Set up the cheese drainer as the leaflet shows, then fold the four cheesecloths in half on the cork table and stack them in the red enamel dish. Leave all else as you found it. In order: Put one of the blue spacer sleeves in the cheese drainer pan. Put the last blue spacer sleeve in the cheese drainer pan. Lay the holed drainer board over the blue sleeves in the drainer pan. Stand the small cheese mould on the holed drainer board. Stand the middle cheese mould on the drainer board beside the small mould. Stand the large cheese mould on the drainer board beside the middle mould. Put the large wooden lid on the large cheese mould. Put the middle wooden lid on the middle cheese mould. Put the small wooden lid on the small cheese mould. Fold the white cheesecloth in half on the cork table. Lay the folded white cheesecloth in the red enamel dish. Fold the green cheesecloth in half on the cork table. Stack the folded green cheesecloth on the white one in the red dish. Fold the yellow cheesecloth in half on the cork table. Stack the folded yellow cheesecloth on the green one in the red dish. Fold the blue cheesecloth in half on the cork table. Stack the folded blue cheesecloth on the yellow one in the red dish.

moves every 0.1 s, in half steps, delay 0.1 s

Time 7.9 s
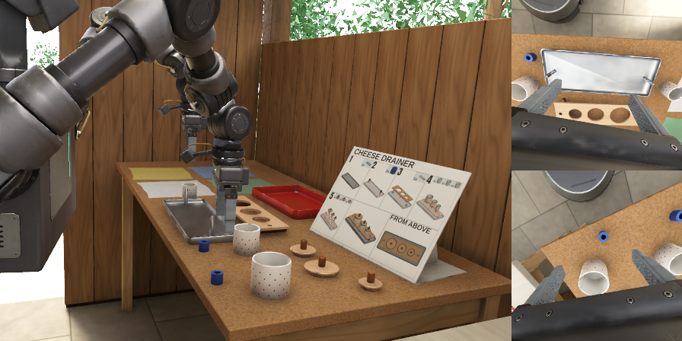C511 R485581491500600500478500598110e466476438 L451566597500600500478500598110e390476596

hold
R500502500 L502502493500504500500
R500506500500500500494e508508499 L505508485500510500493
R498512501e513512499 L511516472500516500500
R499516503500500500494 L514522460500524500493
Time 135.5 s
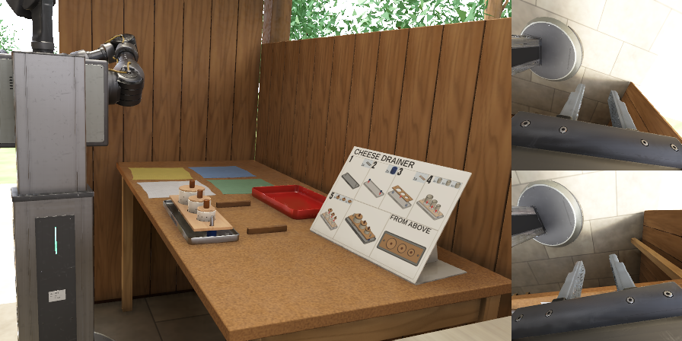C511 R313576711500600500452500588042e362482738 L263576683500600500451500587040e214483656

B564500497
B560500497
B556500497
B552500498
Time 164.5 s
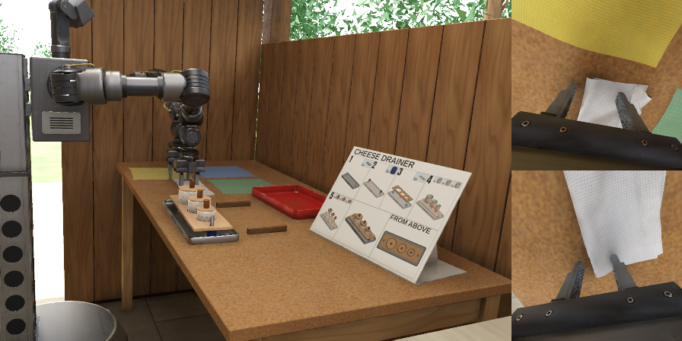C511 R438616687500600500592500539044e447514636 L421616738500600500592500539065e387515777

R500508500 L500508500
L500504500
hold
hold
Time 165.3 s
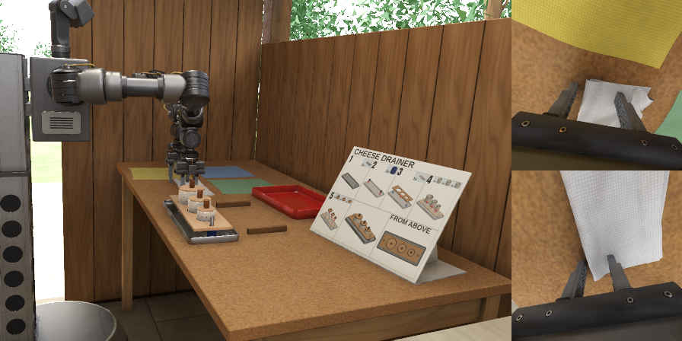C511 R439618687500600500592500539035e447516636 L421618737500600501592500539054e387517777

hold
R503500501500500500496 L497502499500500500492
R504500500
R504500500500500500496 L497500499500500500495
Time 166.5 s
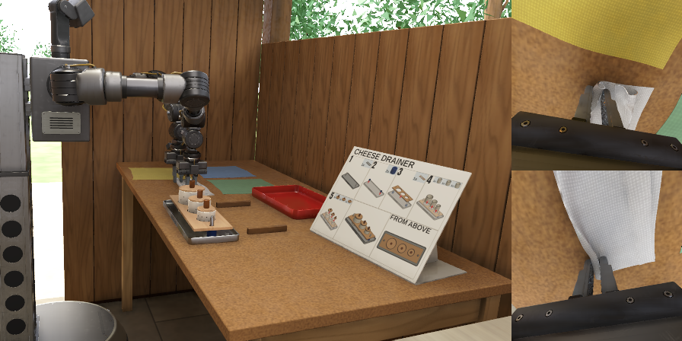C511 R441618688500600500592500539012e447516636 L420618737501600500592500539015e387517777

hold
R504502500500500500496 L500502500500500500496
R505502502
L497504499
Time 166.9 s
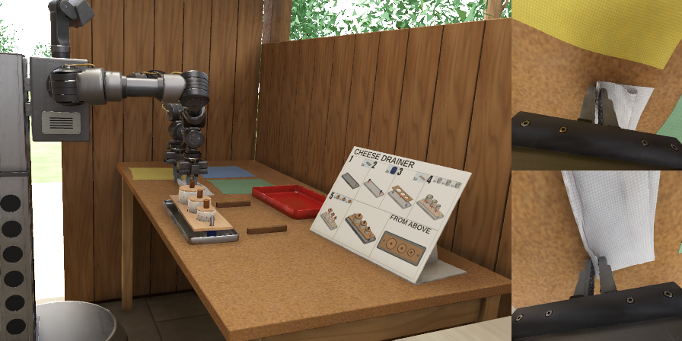C511 R441618688500600500592500539010e447516637 L419617737501600500592500539006e387516778

hold
R502500499500500500497
hold
R500502500500500500495
R501502502
hold
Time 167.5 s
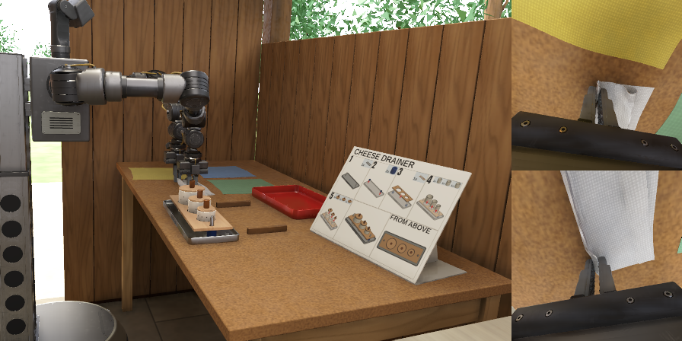C511 R441618688500600500592500539009e447516637 L419617737501600500592499539006e387516778

hold
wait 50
R504492500 L503496501
R508484503 L508488503
R513472506 L513476506
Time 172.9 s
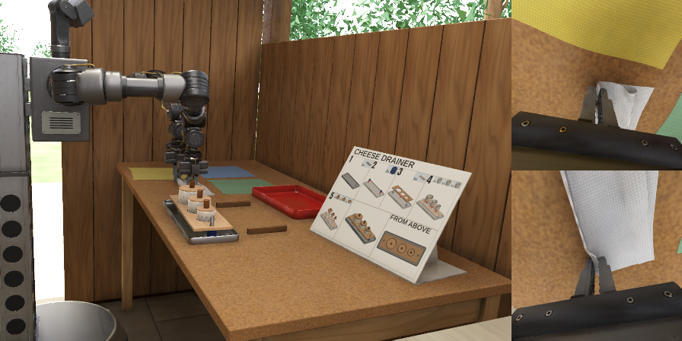C511 R442617688500600500592500539009e447515637 L419617737501600500592499539005e387516778

R516462507 L516464507501500502495
R518454508 L518454508
R521450509 L523450508500500500500
R523448510 L523450510
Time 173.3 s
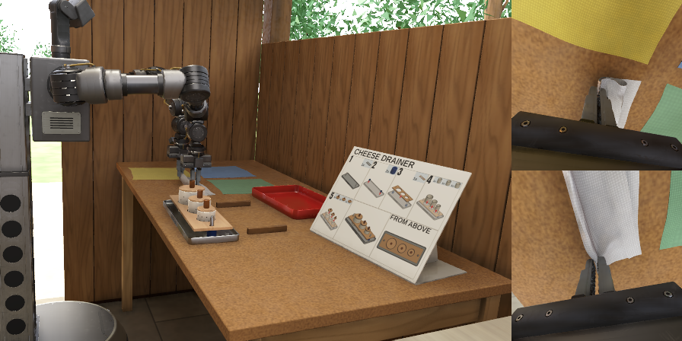C511 R444611689500600500592500539007e447510636 L422611738500600500592500539002e386511777

R523450510 L524448512e498460494
R523450510 L524448512e499462492
R523450510 L525450509e500466489
R525450509 L525450509e498466490
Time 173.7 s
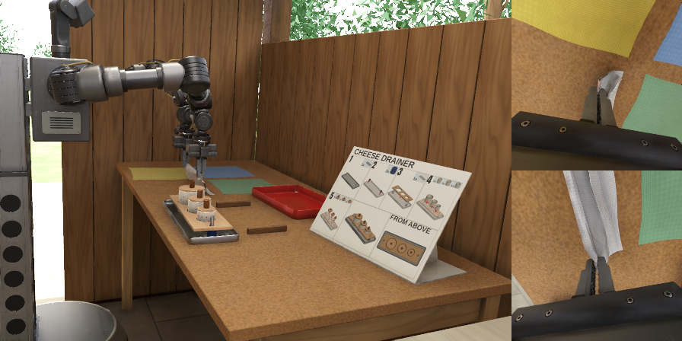C511 R449600692500600500592500539007e446503637 L428600740500600500592500539002e386504777

R526450511 L526450511
R529452514499498498500 L525452514502496499500
R533454519501494497500 L523454515503492497500
R539464523504488494500 L520462514504488494500
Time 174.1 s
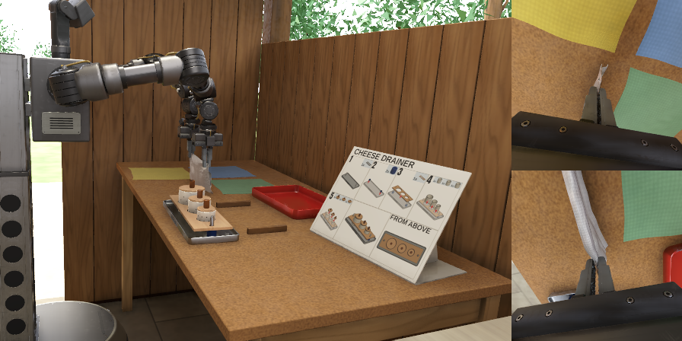C511 R455590694500600500592500540007e444497638 L433589743500600500592500540002e385497775

R543474528506484493500 L517472515506486493500
R542482531505482491500 L514480514506482493500
R542486531505482491500 L514484514505482491500
R540488531505480491500 L512486515505480491500
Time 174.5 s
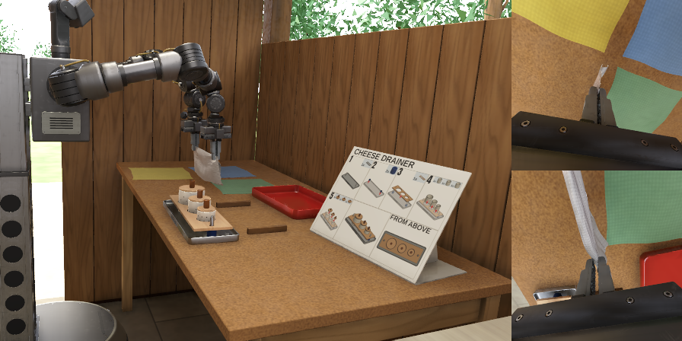C511 R463583700504600504587495549007e442494642 L436583745504600504587494549002e385494774

R540488531507480491500 L511486513507482491500
R540486531507482491500 L511486513508482493500
R540486531507482491500 L513486510506482493500e500482489
R539486534505482491500 L513486512505480491500e499472486
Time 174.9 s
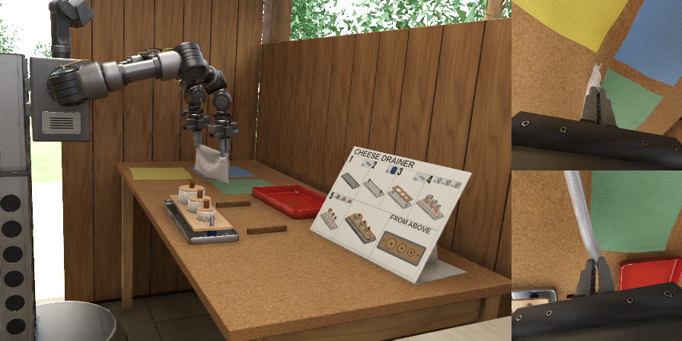C511 R471581705509599508580488559007e440493646 L439581748509599508581488558002e384492774

R537486535505482491500 L513488512505480491500e499476486
R535486536507482491500 L511488513507482491500e500486489
R537486533507482491500 L511488511508482493500
R533486530506484493500 L512488508506484493500
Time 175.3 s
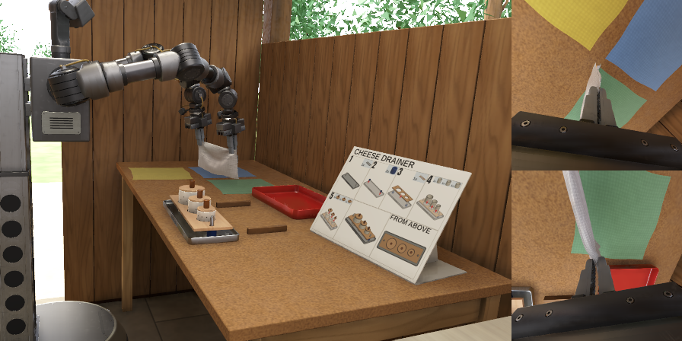C511 R479578713513598514570480569007e438494651 L442578751513598515570480569002e384488771

R527488526504486494500 L511490506504486494500
R519492521504490494500 L509494505502490495500
R514494514503492497500 L506494504503492497500
hold
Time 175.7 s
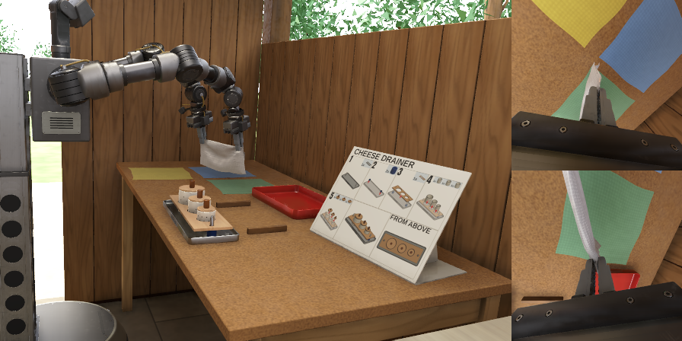C511 R485576719516597519562475575007e436495656 L444576752516597519562475575002e385487770

hold
R500500500
hold
hold
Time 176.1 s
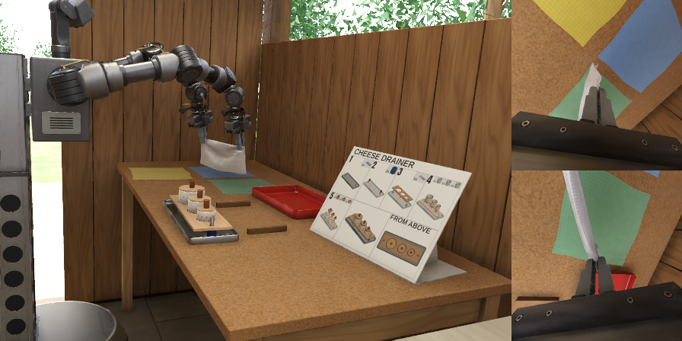C511 R486575719516597520560474576007e436496657 L444575752516597520560474575002e385487769

hold
hold
hold
hold
B503500497
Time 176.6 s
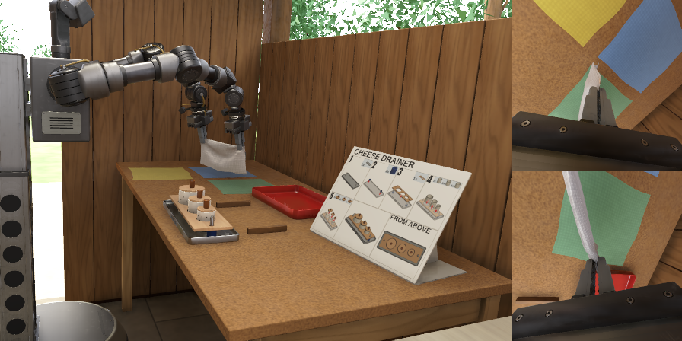C511 R486575719516597520560474576007e436496657 L444575752516597520560474575002e385487769

B510500490
B521500481
R506504500500500500500 B532499472
R510506498 B542499463
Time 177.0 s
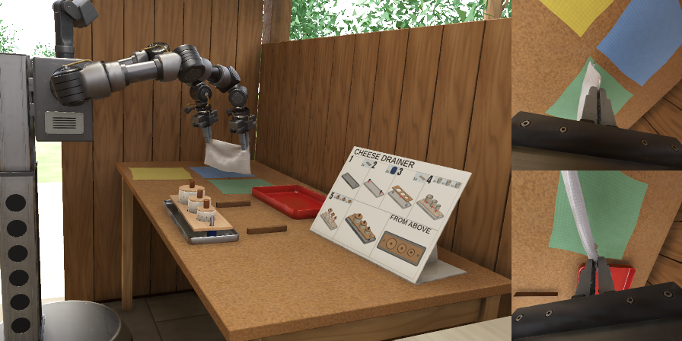C511 R493575715517597519563474573007e440496655 L453575749518596520563474573002e392487769

B549498457
R503502497 L504502499 B555498451
B559497448
L501500497 B560497446
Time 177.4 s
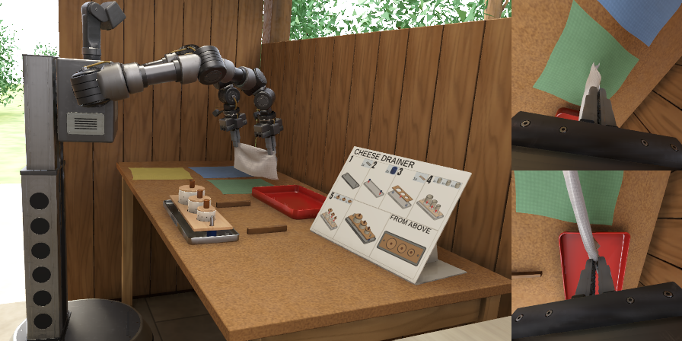C511 R521575697520597517573474564007e457496645 L486576737519597517573474564002e425487764

B561497446
B558497449
B553497454
B546498460
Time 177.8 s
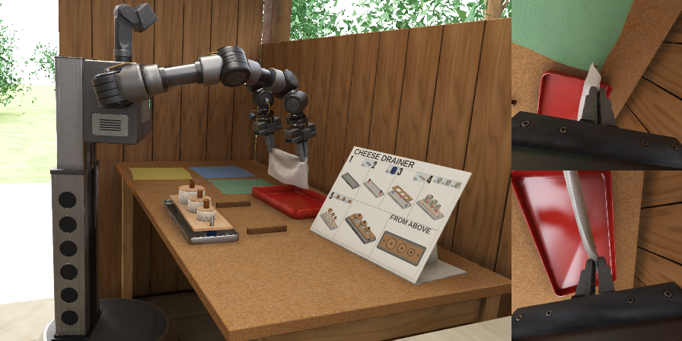C511 R549576670522597513582474551007e477496630 L521576716522597514582474551002e466488753

B539498467
R494496502 L494496502 B529499475
B518499485
R496496506 L495496504 B507500494
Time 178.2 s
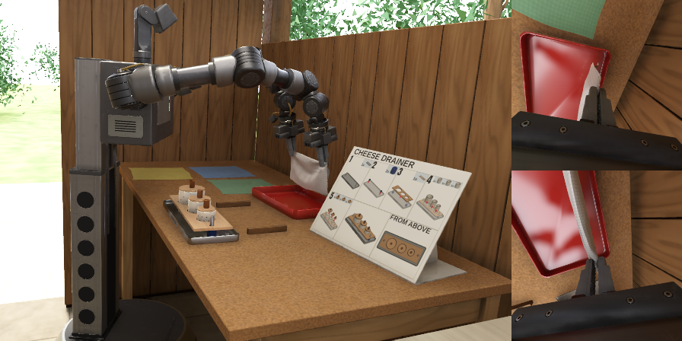C511 R563576654523597512587474543007e489496619 L539576701523597512587474543002e491487742

L493496505
hold
hold
hold
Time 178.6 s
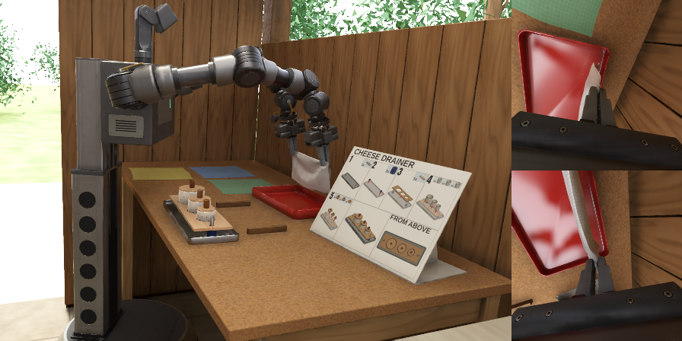C511 R562575654523597511587474543007e490496618 L539575701524597511587474543002e493487741

hold
hold
hold
hold
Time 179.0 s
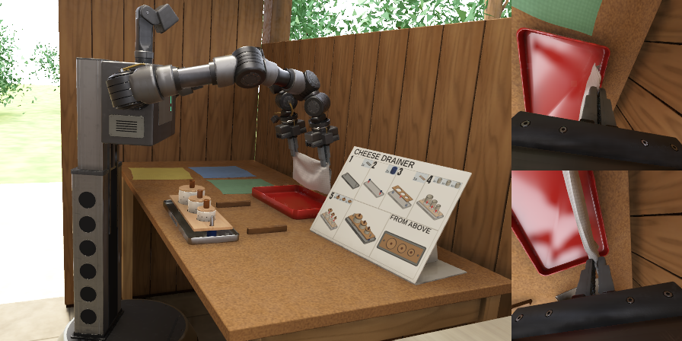C511 R563576653523597511587474542007e490496618 L539576701523597511587474542002e493488741

hold
hold
hold
hold
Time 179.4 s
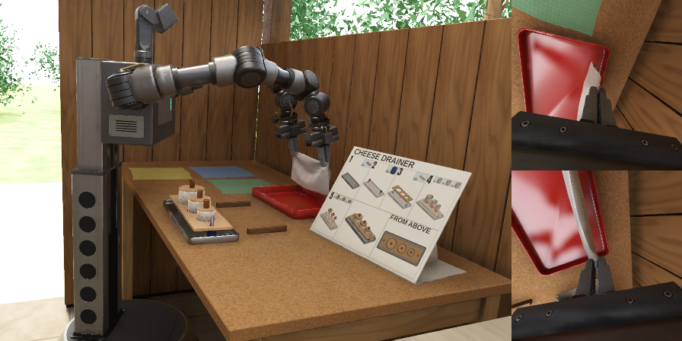C511 R563576653523597511587474542007e490496618 L539576701523597511587474542002e493488741

hold
hold
hold
hold
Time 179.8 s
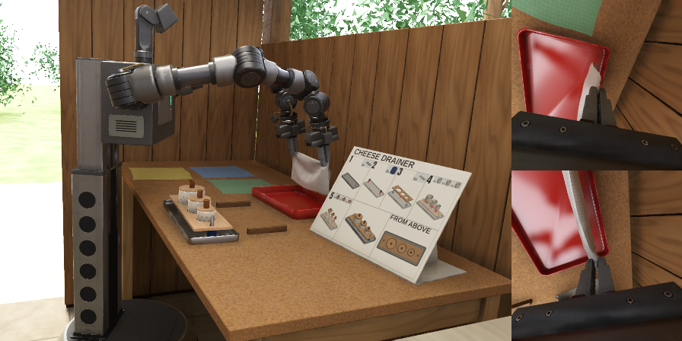C511 R563575653523597511587474542007e490496618 L539576701523597511587474542002e493487741

hold
hold
hold
R500506500 L500506500
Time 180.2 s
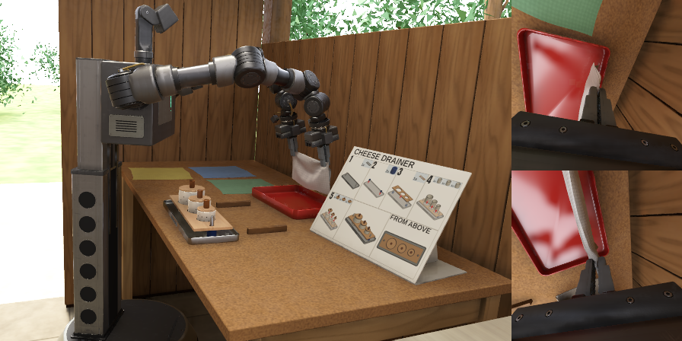C511 R563575653523597511587474542007e490496618 L539576701523597511587474542002e493487741

R501512502 L501512502
R503522503 L503522503
R504528505 L503528503
R506534504 L504534505
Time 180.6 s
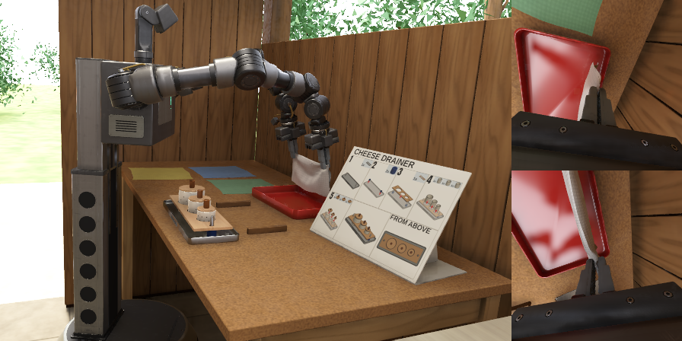C511 R563579654523597511587474542007e491497619 L540579701523597512587474542002e493489741

R505534502 L506534504
R503536503 L506536504
R504536505 L503538503
R504538505 L501538504
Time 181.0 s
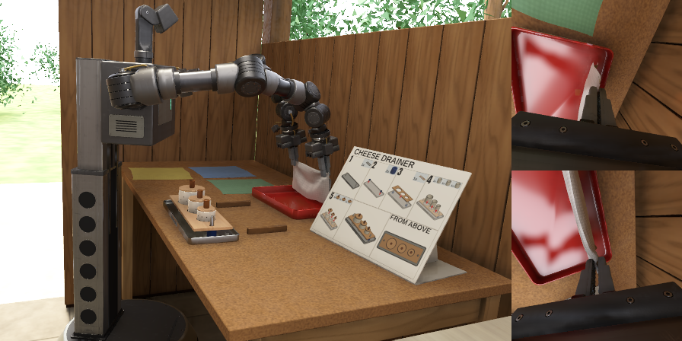C511 R564586654523597511587474542007e492503620 L541586702523597511587474542002e495494741

R503536501499498498500 L499538503500498500500
R497536499 L496536500
R491536495 L491536495
R486534491501500502500 L486532492
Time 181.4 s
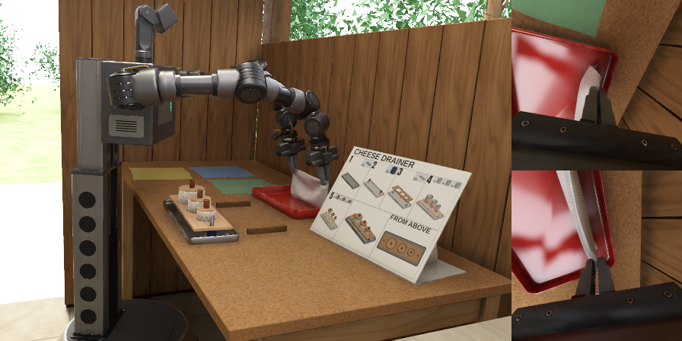C511 R564593655524597511586474543007e492508621 L540594702523597512586474543002e496500741

R480530488 L481530490498500501500
R477526490499500503500 L476526488497500503500e501508497
R471524488497500503500 L471524488e502508493
R471522486498500505500 L471522486498500505500
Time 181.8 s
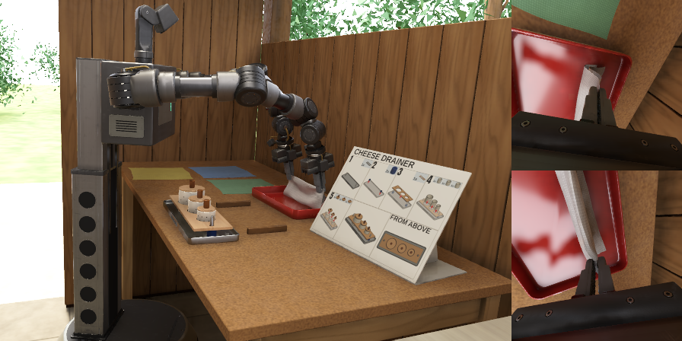C511 R560600653522597511587475543007e493510617 L537600700522597511587476544002e497503741

R471522486498500505500 L469522486
R473524485498500505500 L471524488498500505500
R471526488498500505500 L473524487498502505500
R473526487498500505500 L473526487498500505500
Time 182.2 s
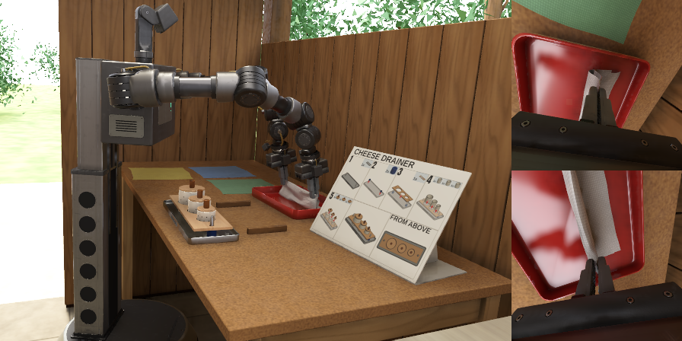C511 R554605650519598509587479544007e493511613 L531605697519598509587479544002e497506740

R473526487498500505500 L473526487498500505500
R475528486498500505500 L476528488498500505500
R476528488498500505500 L477528490498500505500
R479524489498500505500 L479526491498500505500
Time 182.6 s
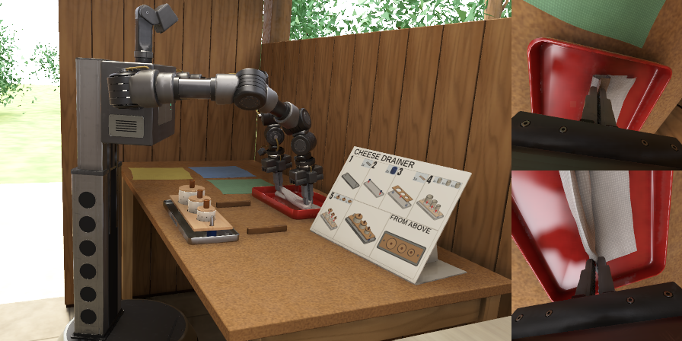C511 R549610647515599508588483544007e493512610 L525610695515599508588483544002e498510739

R482520492497500503500 L484520491
R486516492497500503500 L486514492499500503500
R490512495 L490510495499500503500
L495506498
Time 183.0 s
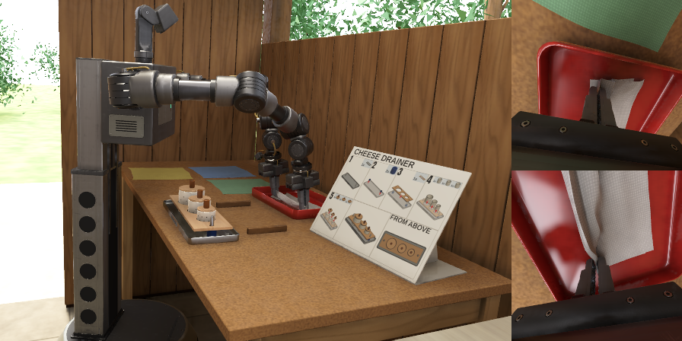C511 R546614645513599506589486544007e493514609 L522614693513599507588485544002e498514738

hold
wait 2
L497500499
R499498498 L495496498
R497496499499500503500 L492494497499500503500
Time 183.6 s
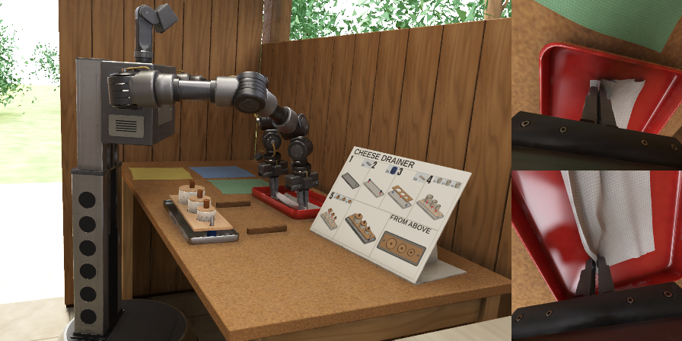C511 R545615645513599506589486544007e493515608 L522615693513599506588486544002e498514738

R497494497 L490490495
R496494500499500503500 L490488495499500503500
R495494498499500503500 L488488496499500503500
R495498498498500505500 L485492495498500505500
